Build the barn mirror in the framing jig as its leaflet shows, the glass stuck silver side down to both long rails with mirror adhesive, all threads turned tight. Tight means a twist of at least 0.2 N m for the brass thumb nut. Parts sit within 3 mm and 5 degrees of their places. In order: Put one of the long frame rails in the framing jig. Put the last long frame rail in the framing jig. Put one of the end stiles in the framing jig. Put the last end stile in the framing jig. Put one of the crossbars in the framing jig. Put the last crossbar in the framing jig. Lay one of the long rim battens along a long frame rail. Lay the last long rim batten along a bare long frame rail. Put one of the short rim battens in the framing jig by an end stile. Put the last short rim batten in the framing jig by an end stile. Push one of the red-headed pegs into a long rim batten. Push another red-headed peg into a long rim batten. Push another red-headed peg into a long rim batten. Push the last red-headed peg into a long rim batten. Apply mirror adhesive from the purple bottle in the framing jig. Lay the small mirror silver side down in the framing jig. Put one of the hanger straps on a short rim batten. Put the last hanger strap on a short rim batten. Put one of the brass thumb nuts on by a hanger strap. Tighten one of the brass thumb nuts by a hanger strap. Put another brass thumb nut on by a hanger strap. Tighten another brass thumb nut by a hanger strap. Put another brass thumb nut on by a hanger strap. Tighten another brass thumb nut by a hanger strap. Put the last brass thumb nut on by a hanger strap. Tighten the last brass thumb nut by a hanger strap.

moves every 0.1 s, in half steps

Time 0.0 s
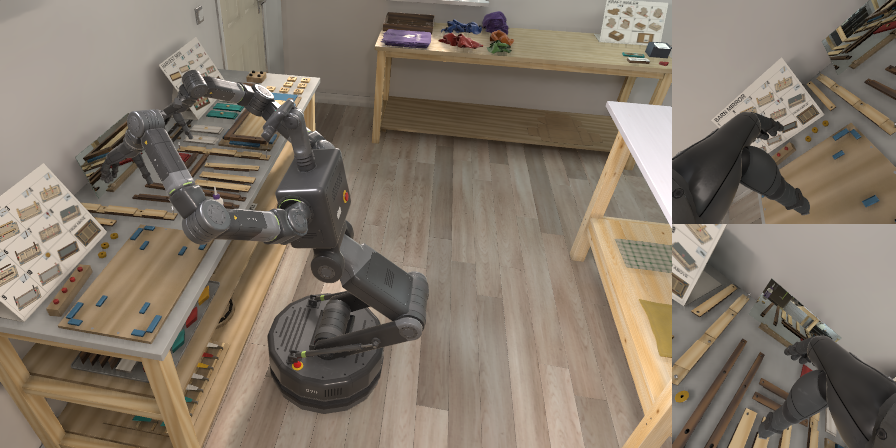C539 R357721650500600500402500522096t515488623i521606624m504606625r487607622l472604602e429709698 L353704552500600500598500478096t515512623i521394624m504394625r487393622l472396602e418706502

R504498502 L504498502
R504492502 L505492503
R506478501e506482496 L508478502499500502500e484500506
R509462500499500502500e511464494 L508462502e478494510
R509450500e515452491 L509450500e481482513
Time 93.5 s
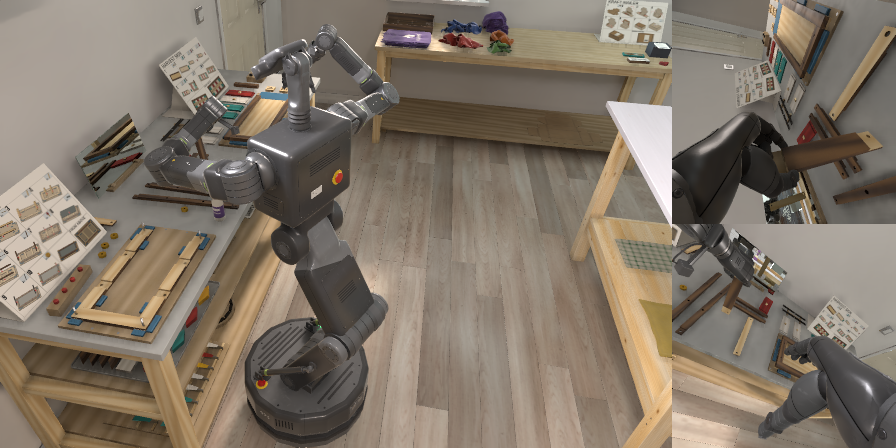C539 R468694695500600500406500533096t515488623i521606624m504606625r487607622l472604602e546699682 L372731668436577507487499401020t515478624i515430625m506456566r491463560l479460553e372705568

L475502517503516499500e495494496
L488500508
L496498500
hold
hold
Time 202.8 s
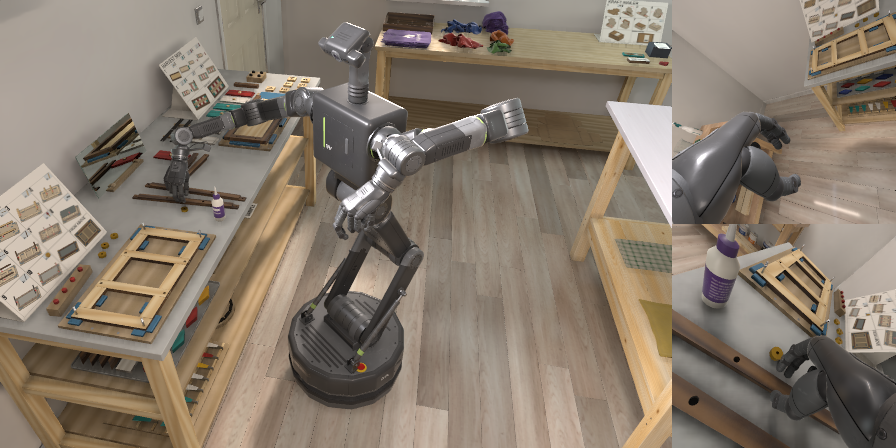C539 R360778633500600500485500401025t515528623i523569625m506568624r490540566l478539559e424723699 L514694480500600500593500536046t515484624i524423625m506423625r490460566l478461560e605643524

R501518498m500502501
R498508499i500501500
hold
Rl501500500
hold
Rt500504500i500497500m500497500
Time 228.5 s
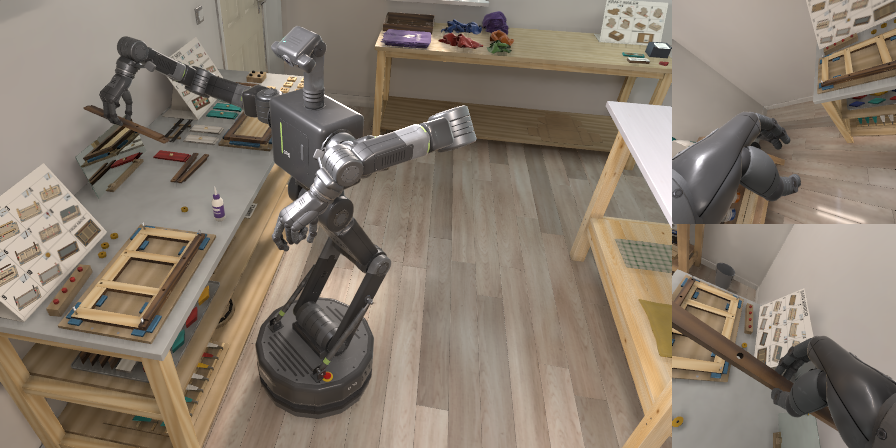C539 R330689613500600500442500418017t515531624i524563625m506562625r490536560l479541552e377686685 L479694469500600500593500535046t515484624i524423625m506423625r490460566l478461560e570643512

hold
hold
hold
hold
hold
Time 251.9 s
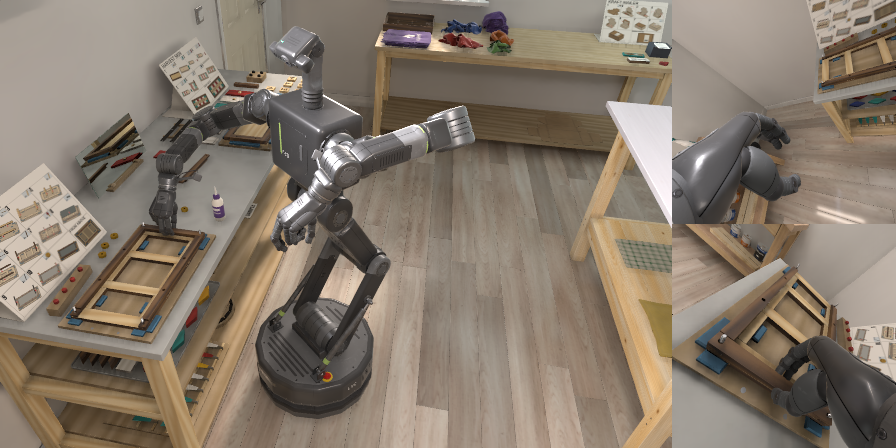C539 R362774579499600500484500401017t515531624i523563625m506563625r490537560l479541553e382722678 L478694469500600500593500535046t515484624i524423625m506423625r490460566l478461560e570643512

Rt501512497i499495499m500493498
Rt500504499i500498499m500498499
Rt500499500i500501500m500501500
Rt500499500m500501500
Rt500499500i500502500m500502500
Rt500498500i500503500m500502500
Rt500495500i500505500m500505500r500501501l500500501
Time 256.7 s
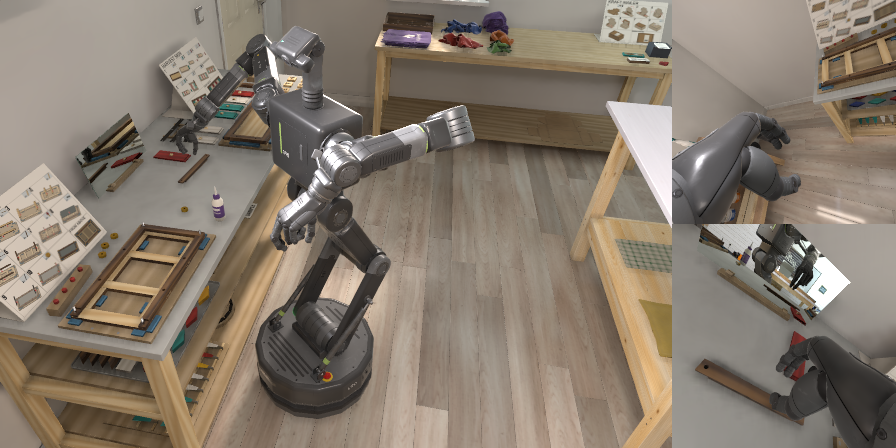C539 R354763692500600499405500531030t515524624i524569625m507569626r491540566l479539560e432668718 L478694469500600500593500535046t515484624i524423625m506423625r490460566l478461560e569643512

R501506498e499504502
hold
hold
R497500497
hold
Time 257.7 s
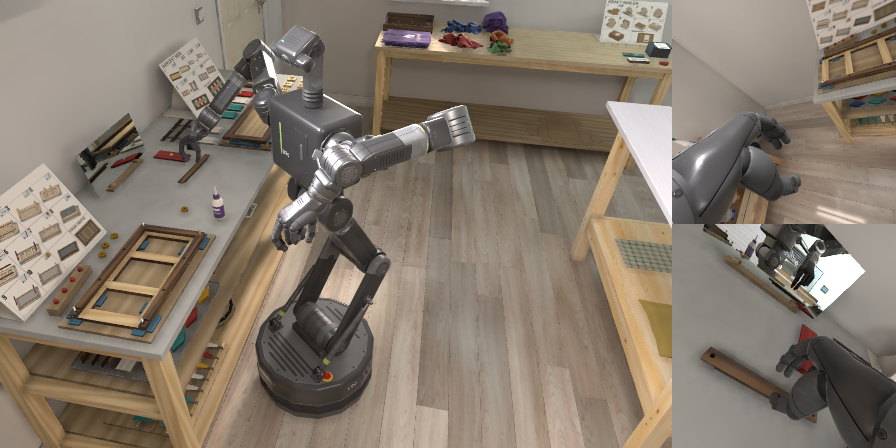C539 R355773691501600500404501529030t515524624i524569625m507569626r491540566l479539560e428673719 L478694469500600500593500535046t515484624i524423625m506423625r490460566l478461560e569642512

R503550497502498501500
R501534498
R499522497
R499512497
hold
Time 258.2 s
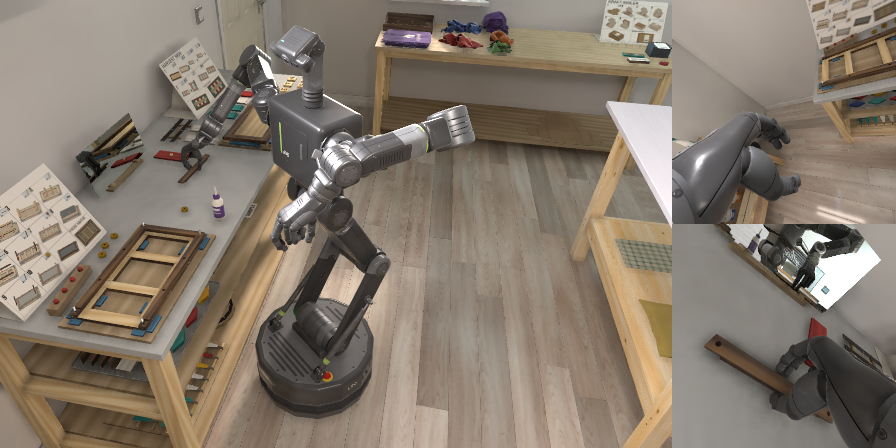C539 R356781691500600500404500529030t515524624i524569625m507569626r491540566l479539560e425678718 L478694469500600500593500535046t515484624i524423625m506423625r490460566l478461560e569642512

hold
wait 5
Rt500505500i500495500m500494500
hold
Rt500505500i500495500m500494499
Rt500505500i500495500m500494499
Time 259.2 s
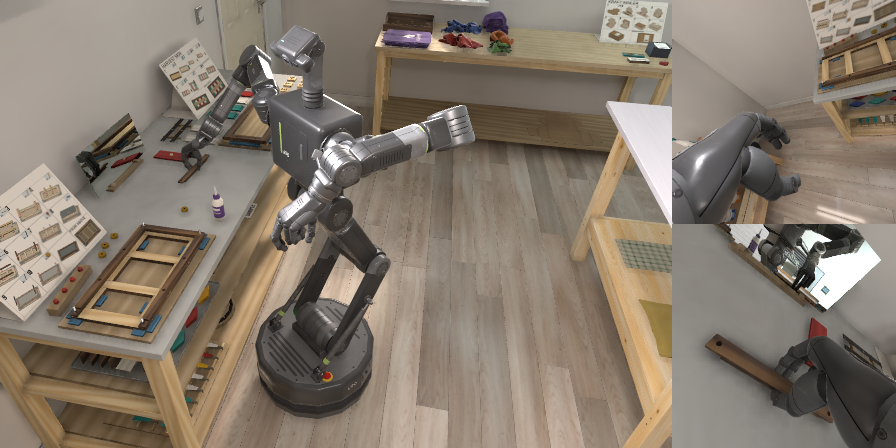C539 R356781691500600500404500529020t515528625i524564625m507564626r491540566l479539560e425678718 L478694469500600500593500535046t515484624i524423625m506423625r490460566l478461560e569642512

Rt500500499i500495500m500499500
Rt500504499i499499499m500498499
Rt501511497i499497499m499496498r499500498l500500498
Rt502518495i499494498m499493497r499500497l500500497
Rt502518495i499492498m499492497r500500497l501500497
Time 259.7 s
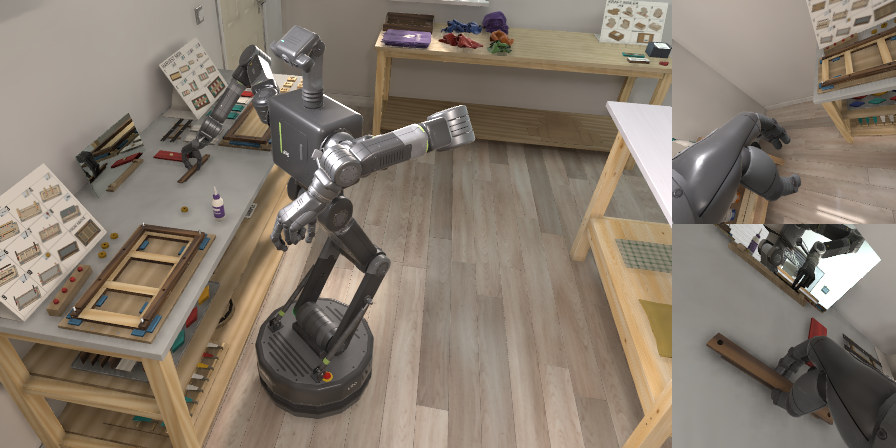C539 R356781691500600500404500529017t515530624i524563626m506563625r490540564l479539558e425678718 L478694469500600500593500535046t515484624i524423625m506423625r490460566l478461560e569642512

Ri499491497m500491496r500500497l501500497
Rr500500497
Rr500500497l500500498
Rt501517495r500500497l500500498
Rr500497499
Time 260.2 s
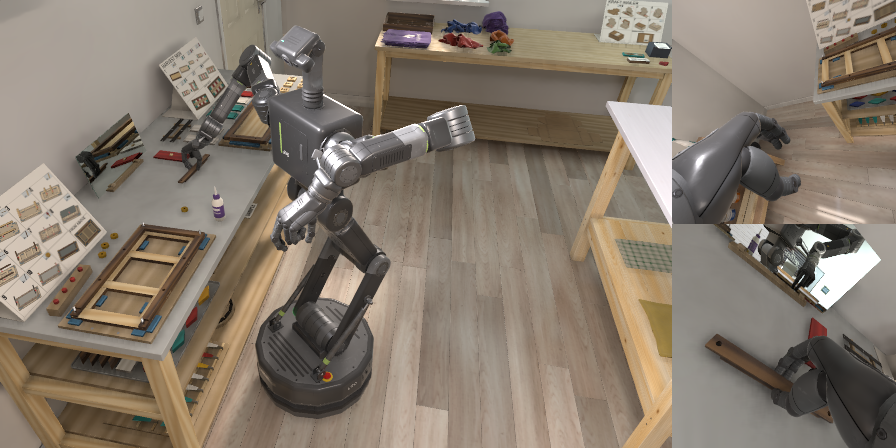C539 R356781691500600500404500529017t515530624i524562625m507562625r490540559l479539554e425678718 L478694469500600500593500535046t515484624i524423625m506423625r490460566l478461560e569642512

Rr500498500
Rr500498501
Rr500498501
hold
Rr500499501
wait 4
R499484497
R499468497
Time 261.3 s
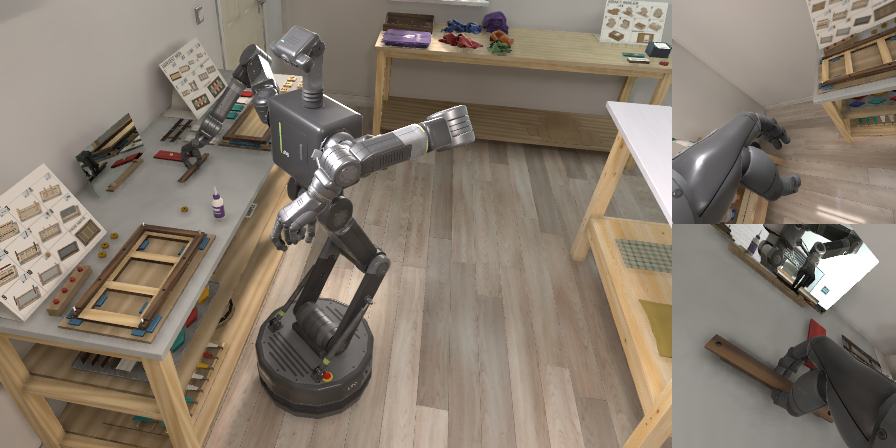C539 R355779691500600500404500529017t515530624i524562625m507562625r491536561l479539554e425678719 L478694469500600500593500535046t515484624i524423625m506423625r490460566l478461560e569642512

R499448497
R498434495500498500500
R492426479498494499500
R481428460500488500500e511470496
R468442435500478500500e487486494
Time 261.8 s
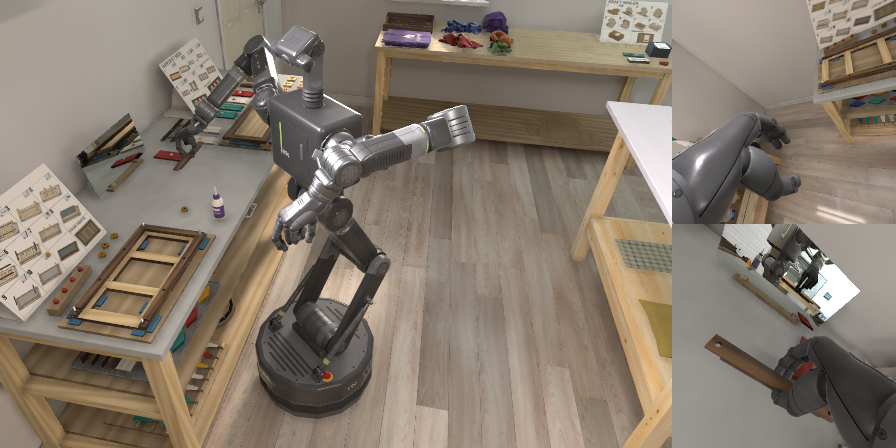C539 R353762685500600500403500523017t515530624i524562625m507562625r491536561l479539554e430669718 L478694469500600500593500535046t515484624i524423625m506423625r490460566l478461560e569642512

R458456415501472498500e464498492
R450464402501468498500
R450468402500468500500
R451470400500466500500
R450470398500466500500
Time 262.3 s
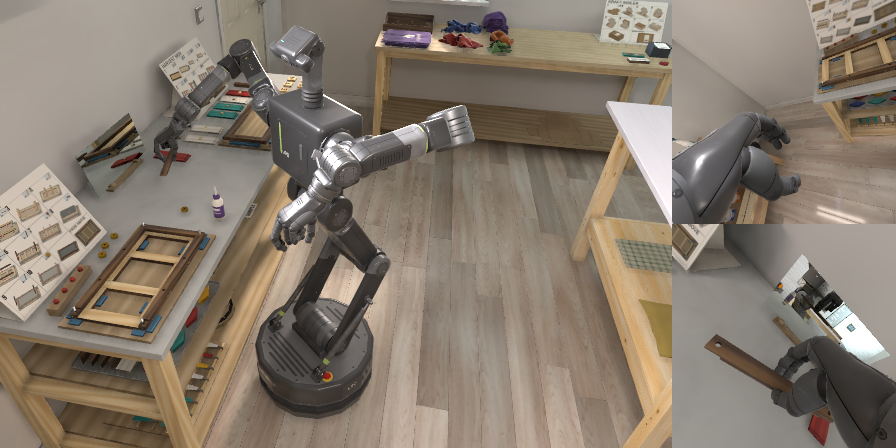C539 R342753663501600501400501496017t515530624i524562625m507562625r491536561l479539554e416672715 L478694469500600500593500535046t515484624i524423625m506423625r490460566l478461560e569642512

R450468398499466502500
R449468400499466502500
R451468400500466500500
R450470398498466499500
R450468398499466502500
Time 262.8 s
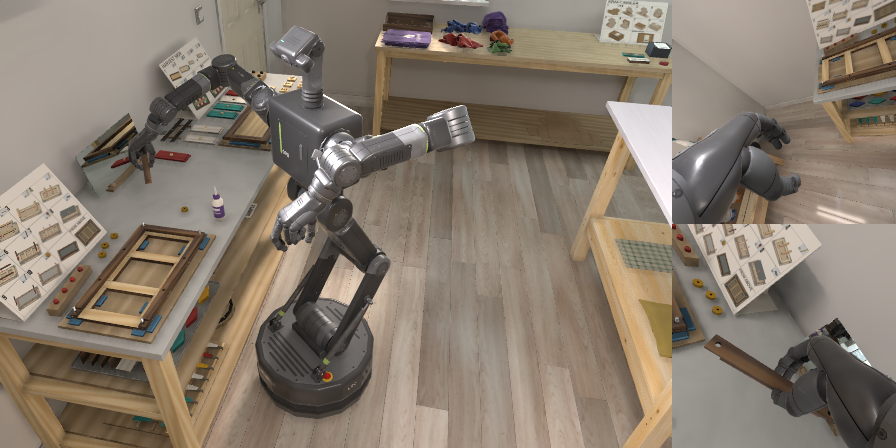C539 R329746636501600500406501466017t515530624i524562625m507562625r491536561l479539554e398683707 L478694469500600500593500535046t515484624i524423625m506423625r490460566l478461560e569642512

R450468398499466502500
R451470400500468500500
R453470401500468500500
R462474419499474502500
R472480441499480502500
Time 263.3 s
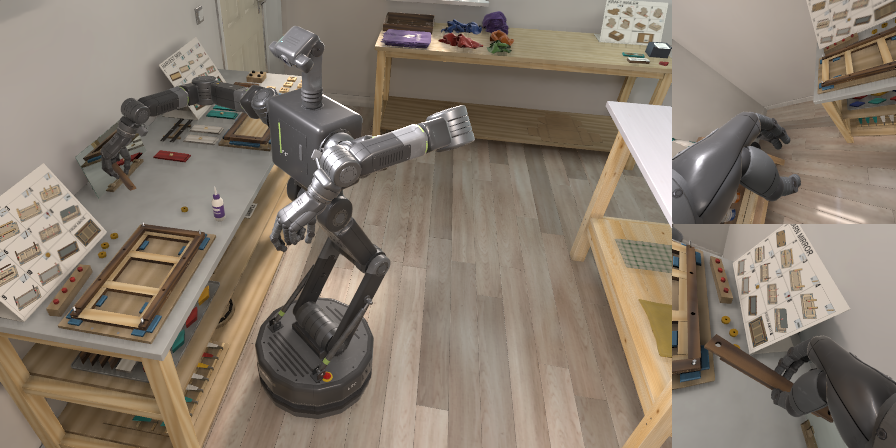C539 R317738611500600500420500440017t515530624i524562625m507562625r491536561l479539554e381696690 L478694469500600500593500536046t515484624i524423625m506423625r490460566l478461560e570642512

R485490471
hold
hold
hold
hold
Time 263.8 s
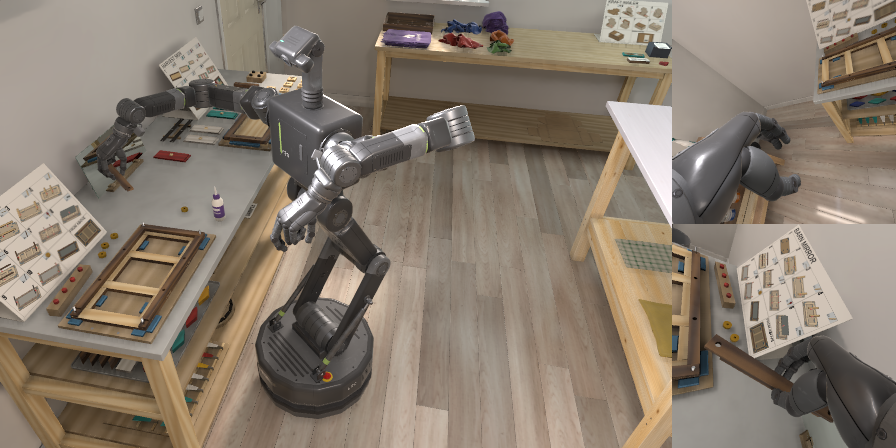C539 R315737608500600500422500437017t515530624i524562625m507562625r491536561l479539554e379697686 L478694469500600500593500536046t515484624i524423625m506423625r490460566l478461560e570642512

hold
hold
R500500500
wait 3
B501503504
B504513515
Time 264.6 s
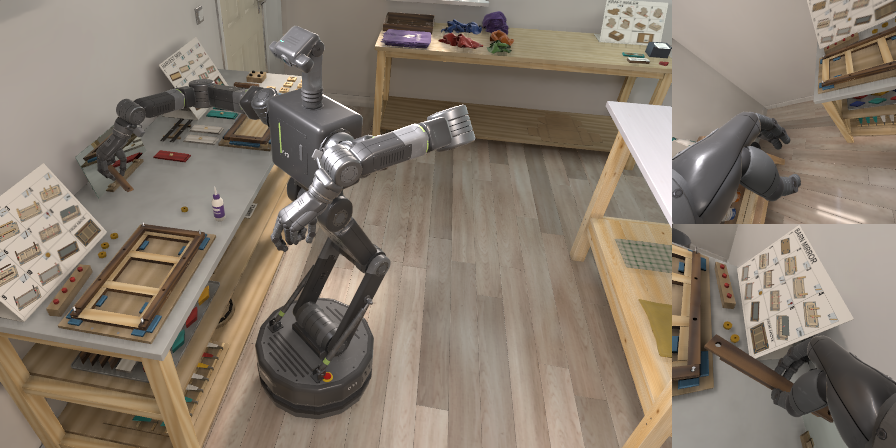C539 R315737607500600500423500437017t515530624i524562625m507562625r491536561l479539554e379697686 L478694469500600500593500536046t515484624i524423625m506423625r490460566l478461560e570642512

B507527531
B509540547
B511550559
B512555565
B513556565
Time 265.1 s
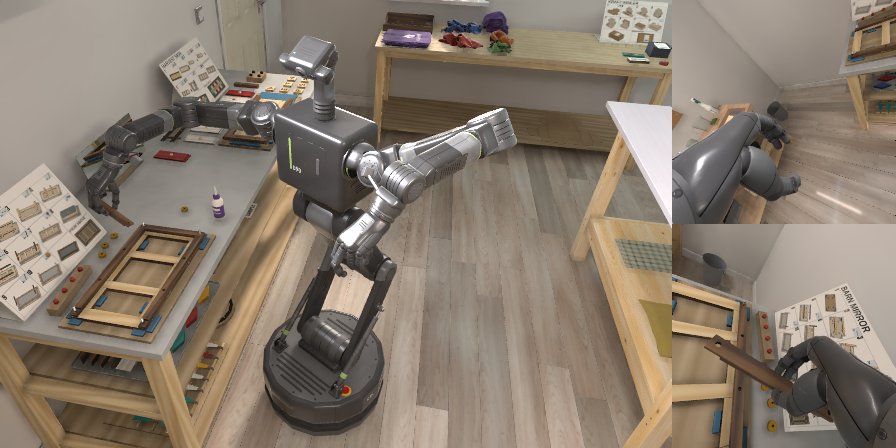C539 R329737550500600500437500422017t515530624i524562625m507562625r491536561l479539554e375697647 L516695447499600501584500554046t515484624i524423625m506423625r490460566l478461560e594643509

B512553561
R495502511500500500500 B510546553
B508535542
B505521526
hold
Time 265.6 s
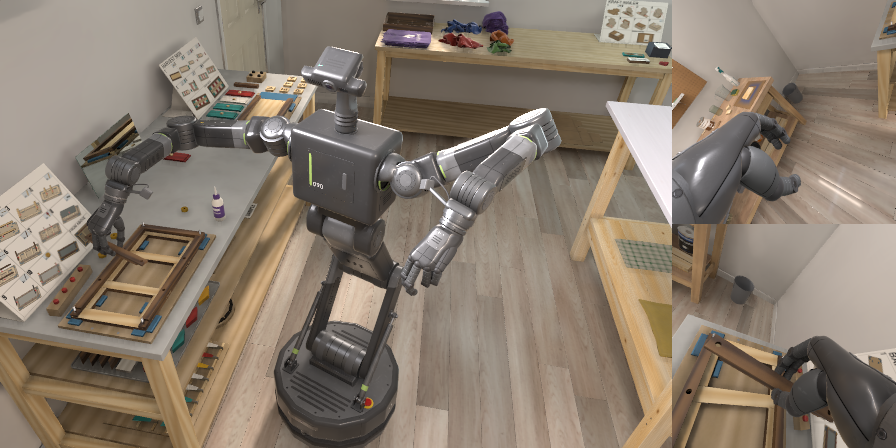C539 R347737510499600501449500414017t515530624i524562625m507562625r491536561l479539554e378697608 L548695437499600501575500566046t515484624i524423625m506423625r490460566l478461560e617642510

R491502509
hold
hold
hold
hold
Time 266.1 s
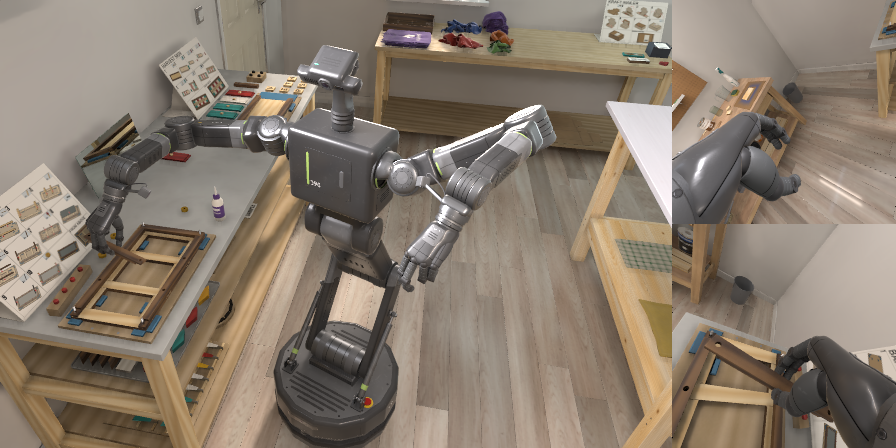C539 R345737513500600500449500414017t515530624i524562625m507562625r491536561l479539554e378697608 L546694439500600500575500566046t515484624i524423625m506423625r490460566l478461560e617642510

hold
hold
hold
R496512480500494500500
R494528455500486500500
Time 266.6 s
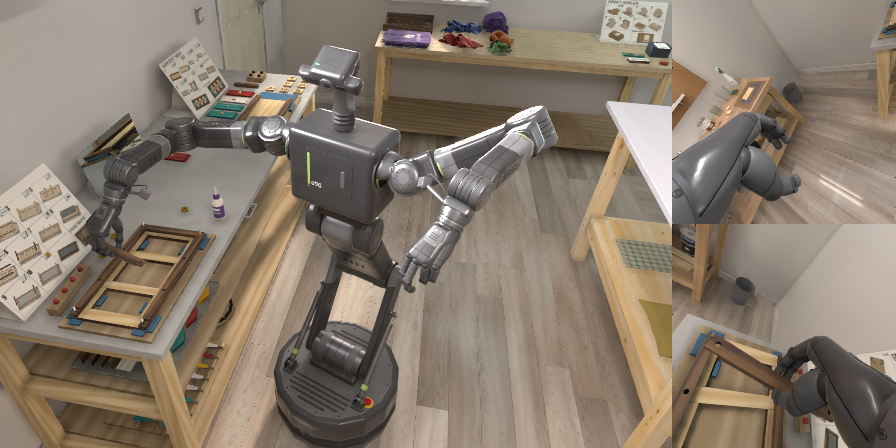C539 R345739509500600500452500412017t515530624i524562625m507562625r491536561l479539554e378698607 L547694438500600500575500566046t515484624i524423625m506423625r490460566l478461560e618642510

R494546427500478500500
R491554410500474500500
R490562403500472500500
R491562405499472502500
R493568424499476502500
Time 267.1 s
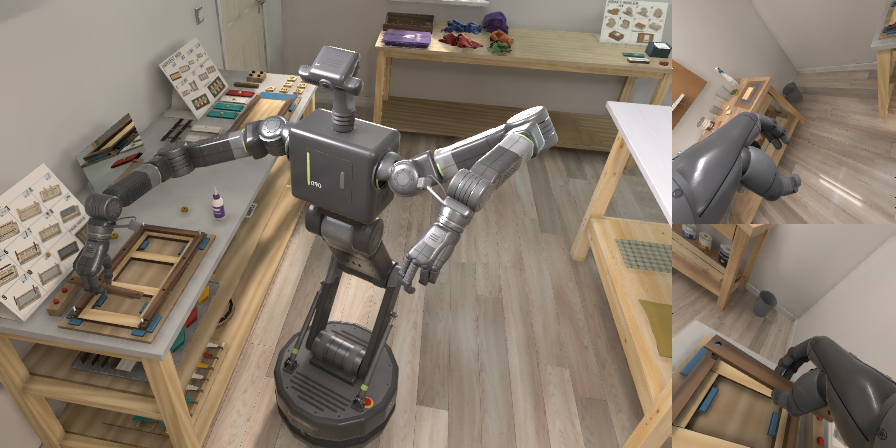C539 R343754486500600500474501403017t515530624i524562625m507562625r491536561l479539554e378708584 L546694438500600500575500566046t515484624i524423625m506423625r490460566l478461560e618642510

R495574445499482502500
R496564474
R499548493
R497524501
hold
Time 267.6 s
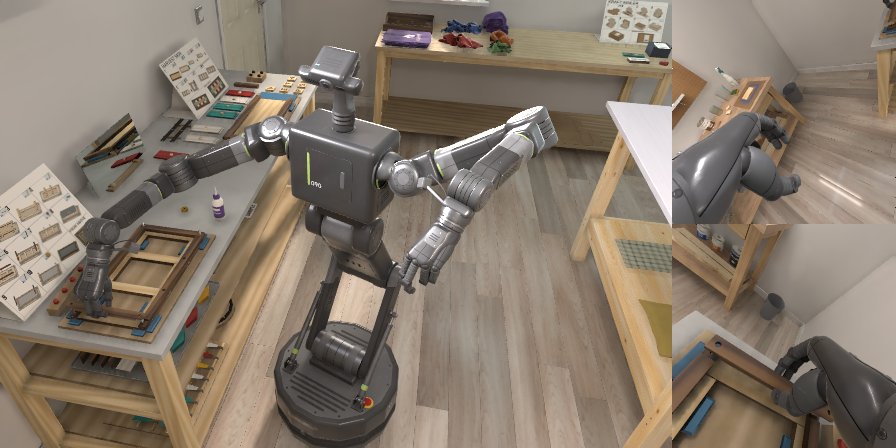C539 R342767481500600500479500402017t515530624i524562625m507562625r491536561l479539554e381714573 L547694438500600500575500566046t515484624i524423625m506423625r490460566l478461560e618642510

hold
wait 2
R502498501
hold
R501496503
hold
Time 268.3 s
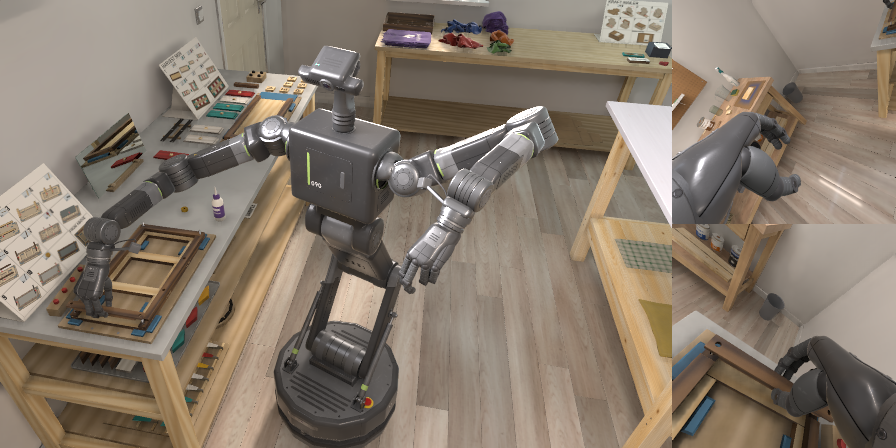C539 R342767481499600500479500402017t515530624i524562625m507562625r491536561l479539554e381714574 L547694438500600500575500566046t515484624i524423625m506423625r490460566l478461560e618642510

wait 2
R503500499
R503502497499500497500
R503504497
R500504500
R499504502
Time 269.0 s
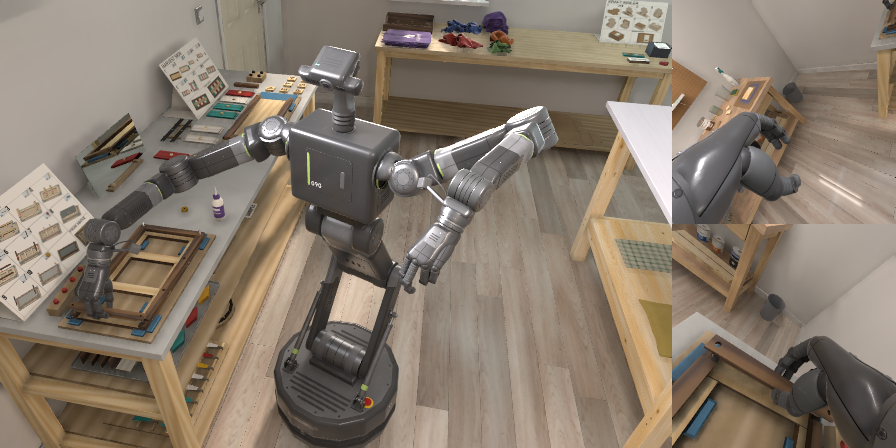C539 R343768481501600500479500402017t515530624i524562625m507562625r491536561l479539554e381715573 L547694438500600500575500566046t515484624i524423625m506423625r490460566l478461560e618642510

R499506502
R500506500
R500506500
R500504500
R502504501
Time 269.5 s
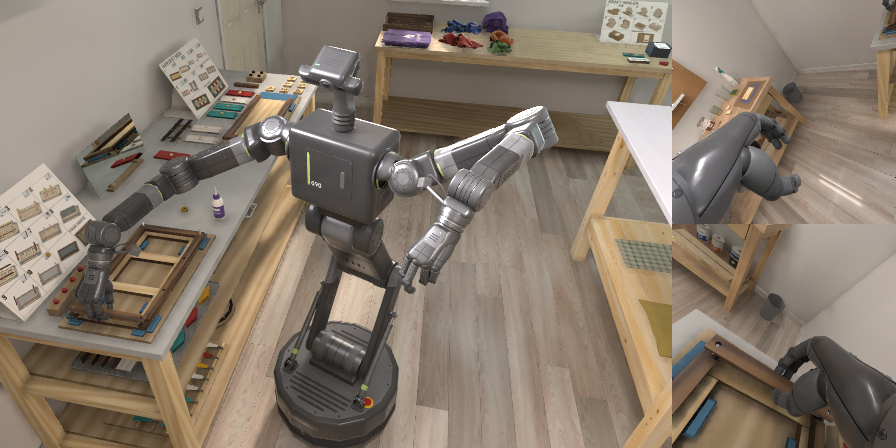C539 R342770481501600500479500402017t515530624i524562625m507562625r491536561l479539554e381715573 L547694438500600500575500566046t515484624i524423625m506423625r490460566l478461560e618642510

hold
hold
hold
R498502499503500503500
R498504499504500506500
R500506500504500506500
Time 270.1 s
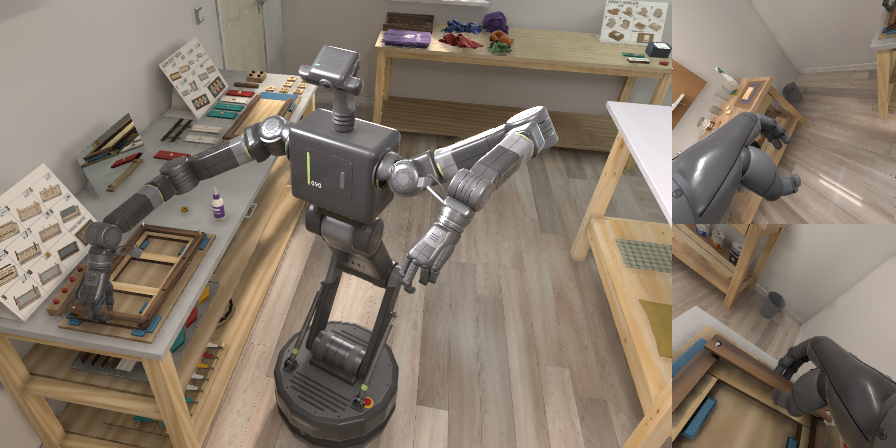C539 R342771481498600501479501402017t515530624i524562625m507562625r491536561l479539554e381716572 L547694438500600500575500566046t515484624i524423625m506423625r490460566l478461560e618642510

R500508500
R503506499501500503500
R504504500
R503502499498500499500
R500504500498500495500
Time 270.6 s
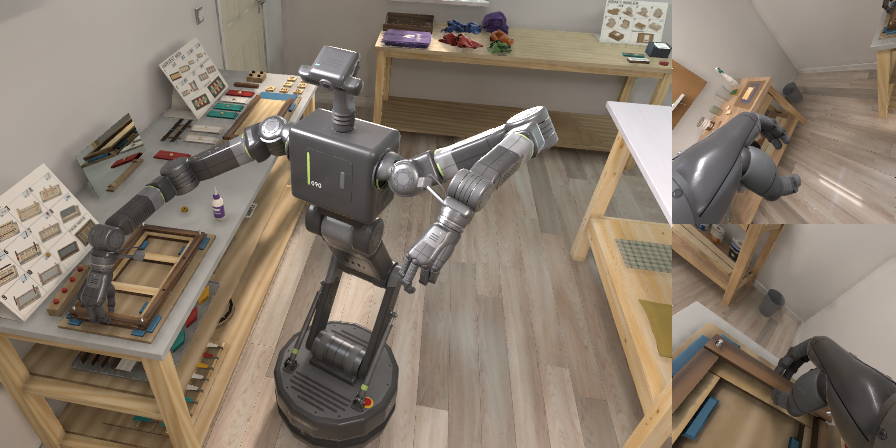C539 R343773481497600502479501402017t515530624i524562625m507562625r491536561l479539554e381716573 L547694438500600500575500566046t515484624i524423625m506423625r490460566l478461560e618642510

R500506500e500498496
R499510502500500496500e500498496
hold
hold
hold
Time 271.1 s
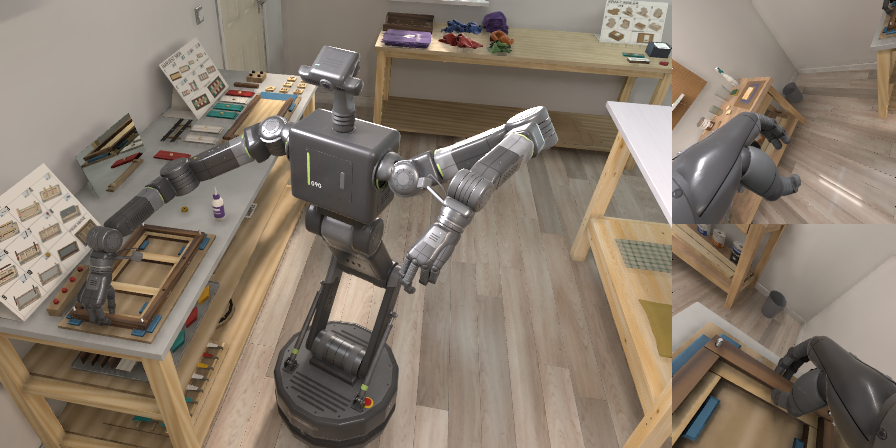C539 R343774481500600502479502402017t515530624i524562625m507562625r491536561l479539554e382716572 L547694438500600500575500566046t515484624i524423625m506423625r490460566l478461560e618642510

Rt501509498i499496499m500496498
Rt500499500i500499500m500499500
Ri500501500m500501500
Rt500499500i500502500m500502500
Rt500499500i500503500m500502500
Rt500498500i500503500m500503500
Rt500496500i500504500m500505500r500501501l500500502
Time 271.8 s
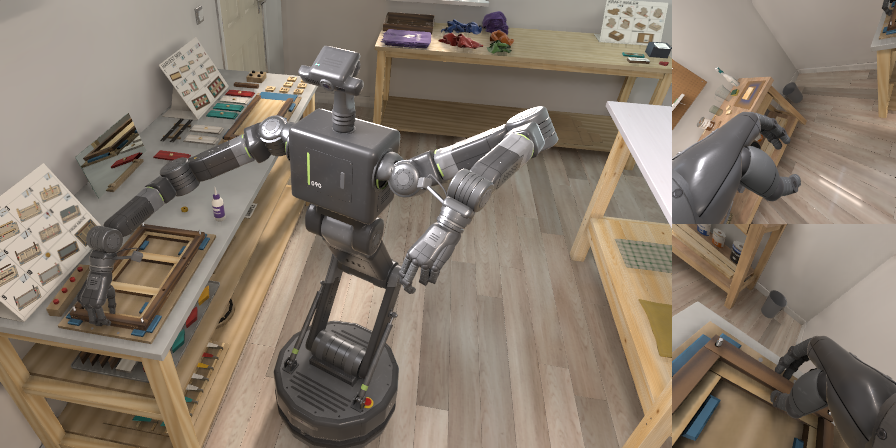C539 R343774481500600502479502402023t514527625i524565625m507565625r491536561l479539554e382716572 L547694438500600500575500566046t515484624i524423625m506423625r490460566l478461560e618642510

Ri500504500
Rt501498500r500503503
Rm499501500l500500502
hold
Rl500500502
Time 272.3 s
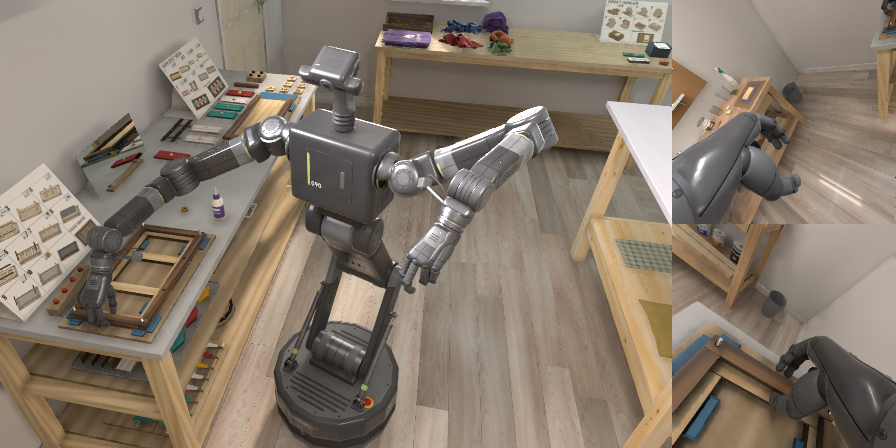C539 R343774481500600502479502402030t515524625i524569625m506569625r491539565l479539558e382716572 L547694438500600500575500566046t515484624i524423625m506423625r490460566l478461560e618642510

Rr500501501l500500502
Ri499500500
R500490500l500500502
R499478502r499501501
R497460503500502500500
R492438507500504500500
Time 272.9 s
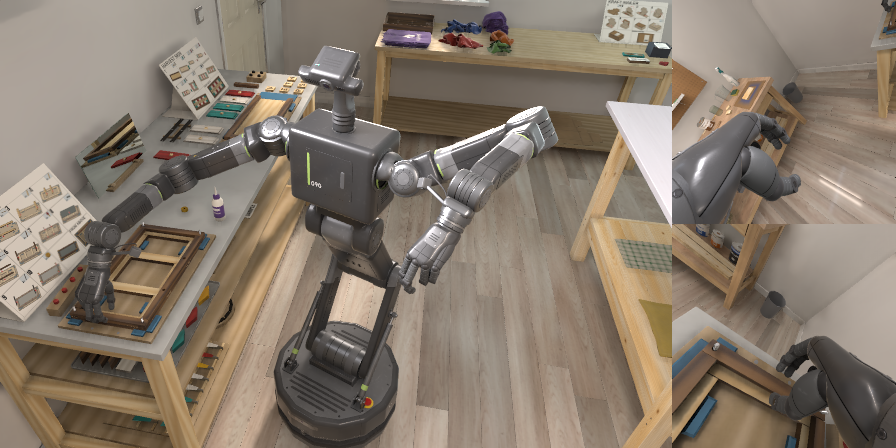C539 R342770481500600502479502402030t515524625i523569625m506569625r490540566l479539560e381715573 L547694438500600500575500566046t515484624i524423625m506423625r490460566l478461560e618642510

R484424515500510500500
R475418526500518500500
R465416532498526499500
R457414542498532499500
R452418546500536500500
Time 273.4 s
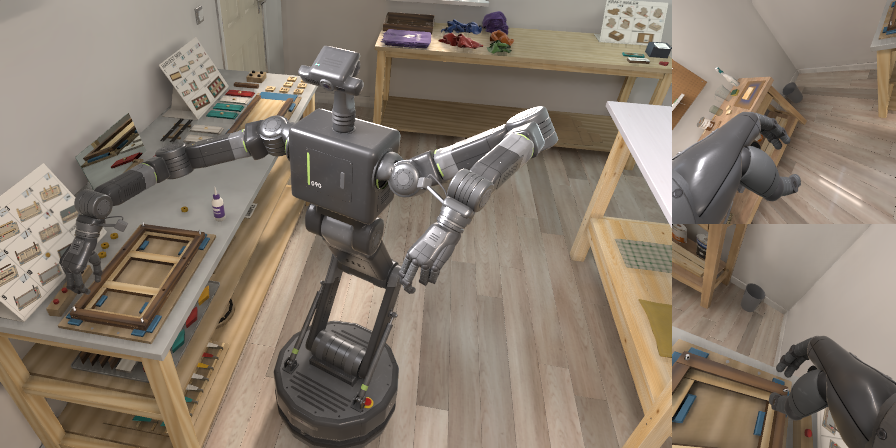C539 R333747489500600501458501409030t515524625i523569625m506569625r490540566l479539560e378706579 L547694438500600500575500566046t515484624i524423625m506423625r490460566l478461560e618642510

R450422547500536500500
R450436547500536500500e493466521
R450452547500536500500
R449470549500538500500
R450490547500538500500
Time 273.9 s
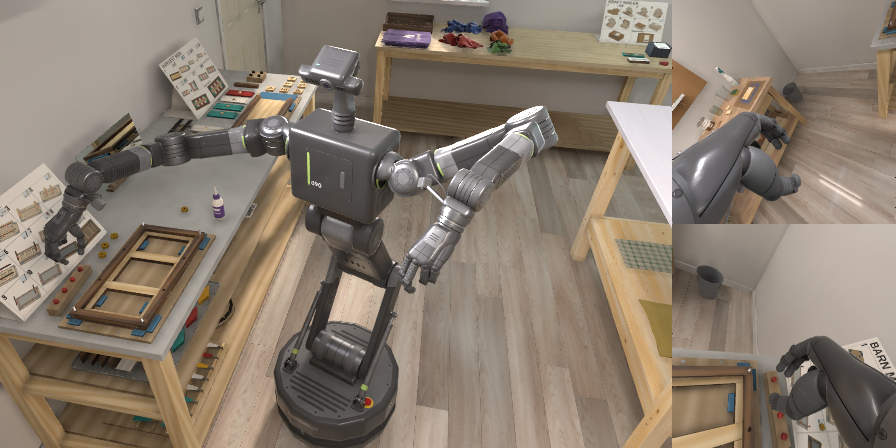C539 R320734502501600500430501429030t515524625i523569625m506570625r490540566l478539560e376699585 L547694438500600500575500566046t515484624i524423625m506423625r490460566l478461560e618642510

R448506546500536500500
R450522547499536502500
R450536547501536503500
R450546547502538501500
R454554543500534500500
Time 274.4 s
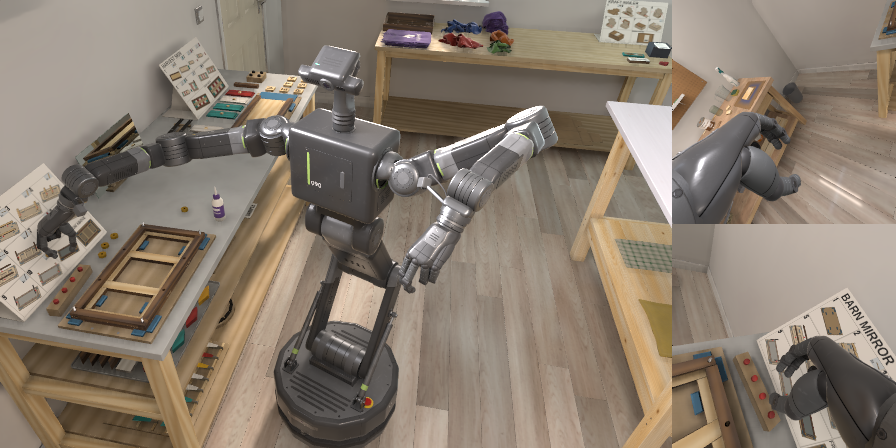C539 R306743514501600500410500456030t515524625i523569625m506570625r490540566l478539560e376700587 L547694438500600500575500566046t515484624i524423625m506423625r490460566l478461560e618642510

R461566537499530502500
R472566527499522502500
R487554514
R497532503
R500512500
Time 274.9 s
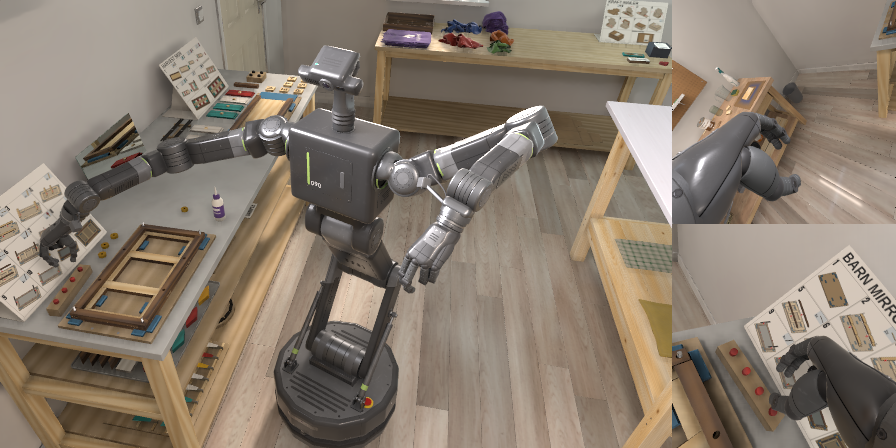C539 R301756519500600499405500468030t515524625i523569625m506570625r490540566l479539560e377705586 L546694438500600500575500566046t515484624i524423625m506423625r490460566l478461560e618642510

hold
R502498501500502500500
hold
hold
R501514498t500502500e499498497
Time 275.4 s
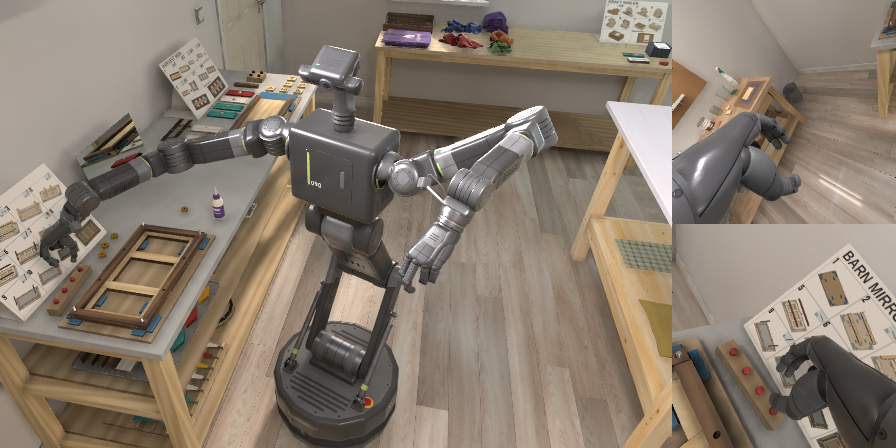C539 R301757519500600499405500468030t515524625i523569625m506570625r490540566l479539560e377706586 L546694438500600500575500566046t515484624i524423625m506423625r490460566l478461560e618642510

R501532498502500501500t500507499i500498500m500498500r500500499l500500499
R501550498t500503500r501500500
R503560499t500504499
R503556499t500509498i500496499m500496499r500500498l501500498
R500542500t500501500i500499500m500499500r499500500l501500500
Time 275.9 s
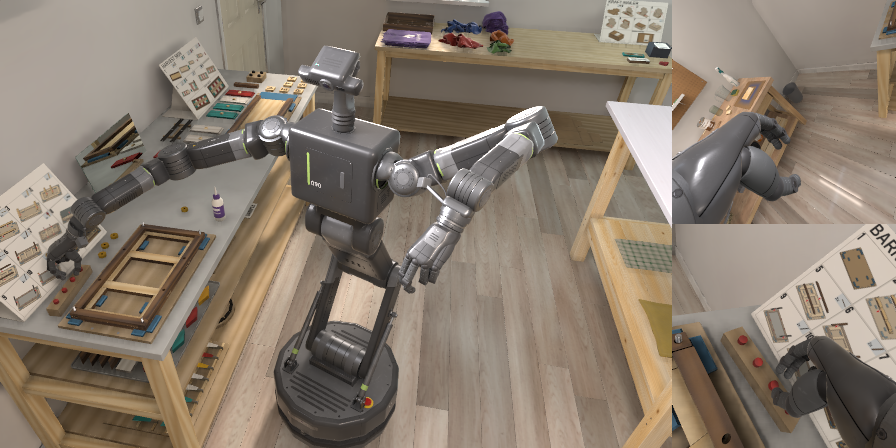C539 R301770519500600500405500468017t515533623i523565625m506566625r490540565l479539558e378710584 L546694438500600500575500566046t515484624i524423625m506423625r490460566l478461560e618642510

R500528500t500505499i500497499m500497499r500500499
R502518501t500495501i500500501m500500501r500500501
R500506500l500500501
R500500500
hold
Ri501502500
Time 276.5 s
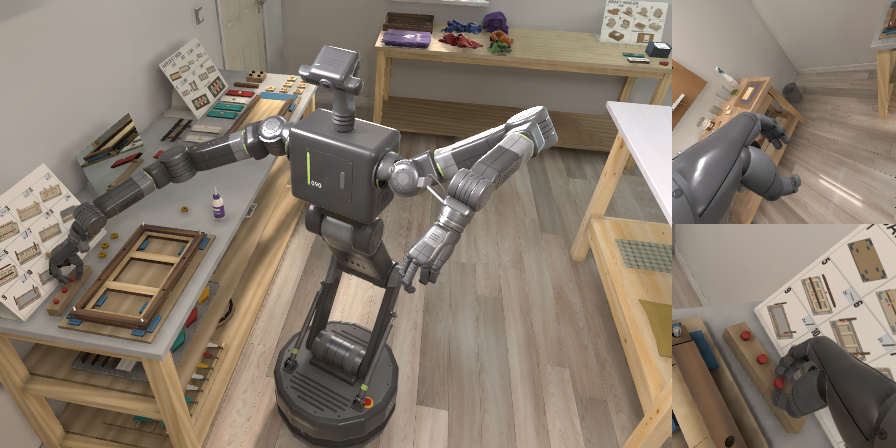C539 R301774519500600500405500468022t515528624i524565625m506566626r490540566l479539560e379711583 L547694438500600500575500566046t515484624i524423625m506423625r490460566l478461560e618642510

hold
Rt500499500
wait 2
Rm501500500
R501500498
hold
Ri499500500
Rt500504500i500495500m500495500
Ri500495500
R502500501t500504500i500495500m499494500
